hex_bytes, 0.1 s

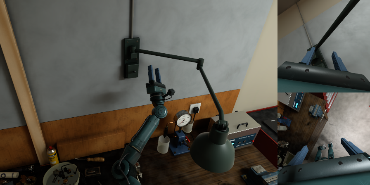R 686 573 373, 4 95 29, 85 12 -51, 110. L 94 484 922, -14 -68 72, 57 54 62, 56. Camera 2009, 2 56 83, 100 -4 0

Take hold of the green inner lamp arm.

80080080080080080000087D7F482381B82B8EB7CC
